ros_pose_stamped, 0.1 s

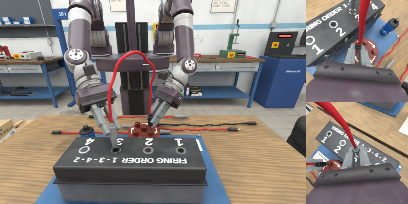R 667 -65 203, 59 41 -70, 57 -82 0, 19. L 566 58 161, 36 -60 -71, -86 -50 -1, 16. Base. Camera 1010 9 425, -91 10 -41, 12 99 -1
right_pose: {position: {x: 0.6674, y: -0.0647, z: 0.2028}, orientation: {x: -0.879, y: -0.276, z: -0.372, w: 0.118}}
right_gripper: {position: 0.0189}
left_pose: {position: {x: 0.5665, y: 0.0577, z: 0.1609}, orientation: {x: 0.802, y: -0.462, z: 0.330, w: 0.186}}
left_gripper: {position: 0.0162}
base: {forward: 0.0000, left: 0.0000, turn_left: 0.000}

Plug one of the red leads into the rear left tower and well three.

right_pose: {position: {x: 0.6664, y: -0.0640, z: 0.1943}, orientation: {x: -0.879, y: -0.276, z: -0.371, w: 0.118}}
right_gripper: {position: 0.0000}
left_pose: {position: {x: 0.5652, y: 0.0584, z: 0.1537}, orientation: {x: 0.802, y: -0.463, z: 0.330, w: 0.185}}
left_gripper: {position: 0.0001}
base: {forward: 0.0001, left: 0.0001, turn_left: 0.000}
